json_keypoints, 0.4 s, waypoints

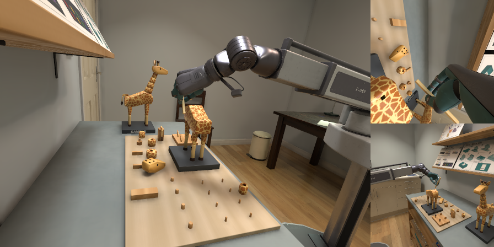R 773 123 250, 26 -74 -62, 89 44 -15, 5, tips 15 37 122, 21 57 121, 4 55 122, -13 51 120, -28 52 107. Camera 732 745 354, 4 -96 -28, -99 -7 10
{"arm": {"points": [741.7, 212.3, 323.9, 762.4, 117.8, 251.9, 784.2, 128.6, 248.2], "thumb": [14.6, 36.5, 121.9], "index": [20.8, 56.8, 121.4], "middle": [3.7, 55.3, 122.0], "ring": [-13.0, 51.2, 119.9], "little": [-28.0, 52.3, 106.5]}}

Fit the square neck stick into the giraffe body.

{"arm": {"points": [712.3, 146.7, 327.1, 738.3, 39.8, 278.0, 756.3, 47.7, 274.6], "thumb": [13.9, 44.6, 119.1], "index": [20.9, 52.0, 120.0], "middle": [3.8, 54.6, 121.7], "ring": [-12.5, 49.8, 119.4], "little": [-28.0, 53.1, 106.6]}}
